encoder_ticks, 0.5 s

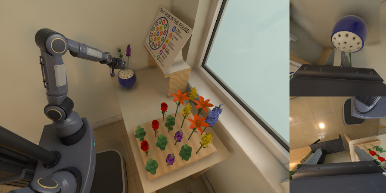R joints 34 -13 20 82 -16 104 -20, 282 -376 409, 0 0 -100, 0 100 0, 110. L joints -7 19 -55 108 24 9 0, 437 545 143, 47 39 -79, -84 48 -26, 21. Torso joints 518. Base. Camera 458 -298 806, 8 63 -77, 98 -20 -6
2440,1900,2270,2982,1871,3236,1822,110,1966,2270,1426,3275,2316,2154,2045,21,518,0,0,2048

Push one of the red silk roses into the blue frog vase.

2441,1900,2270,2982,1872,3235,1822,110,1913,2270,1563,3407,2252,1949,2002,21,518,0,0,2048
